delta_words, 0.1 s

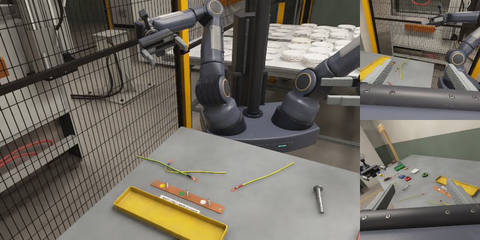R -47 230 830, 42 16 -89, -90 22 -38, 103. L 369 292 640, -95 7 31, 31 1 95, 110. Camera 543, -2 49 87, 100 5 0

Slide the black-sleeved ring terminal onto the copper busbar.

R down 20 near 15 ccw 6 tipleft 3 close 40 L up 1 near 1
